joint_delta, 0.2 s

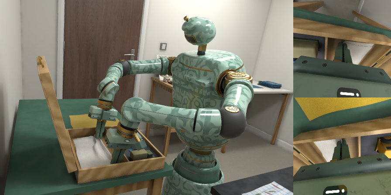R joints 99 11 -97 75 -121 80 -46, 602 6 28, 18 16 -97, -98 2 -18, 2. L joints 89 44 -82 90 -128 88 -71, 601 221 29, 17 -15 -97, 98 0 18, 2. Torso joints 212. Base. Camera 858 867 464, -46 -85 -26, -89 44 12

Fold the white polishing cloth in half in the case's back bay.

R500499500498501500498540 L500500500501500501500540 B500500500
